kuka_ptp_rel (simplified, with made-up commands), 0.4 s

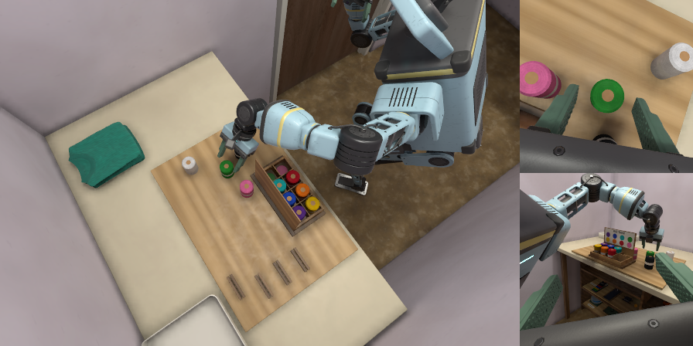R joints 67 7 -1 133 -78 85 -32, 371 -61 243, -12 99 2, 95 11 28, 110. L joints 2 129 17 95 -92 68 97, 557 554 108, 20 50 -84, 93 -38 0, 64. Torso joints 278. Base. Camera 336 867 1051, 11 -31 -94, -93 -38 1

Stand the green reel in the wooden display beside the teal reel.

L: PTP_REL {A1 -2.11, A2 0.14, A3 0.10, A4 -0.92, A5 -0.56, A6 -1.49, A7 0.50}
